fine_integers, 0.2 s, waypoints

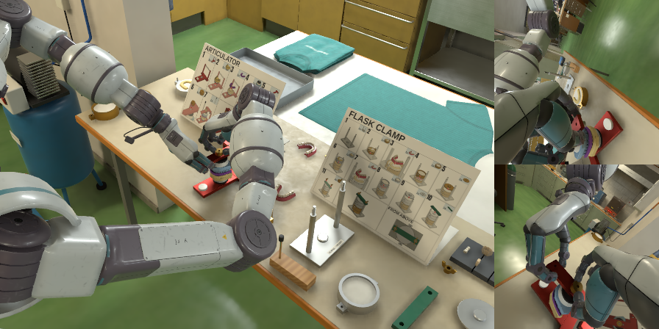R 731 82 125, -1 2 -100, -28 96 2, 8, tips 20 37 134, 31 75 136, 8 56 88. L 656 82 122, 58 -4 -81, 7 100 0, 26, tips 22 -33 153, 30 -80 154, 7 -80 154. Base. Camera -7 -818 1051, 53 55 -64, 72 -69 0
73072,8157,12457,4372,-31070,-285,823,1955,3673,13414,3091,7502,13583,847,5570,8764,65589,8241,12182,910,25196,-313,2650,2158,-3339,15301,2953,-8009,15449,652,-8049,15420,0,0,0

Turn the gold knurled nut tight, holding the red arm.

73043,8138,12454,4374,-31077,-290,0,2655,4173,13214,2691,7002,13383,847,5570,8776,65515,8295,12282,906,25198,-310,1213,2426,-5136,14798,2957,-6899,15171,596,-7546,15287,1,-53,-4
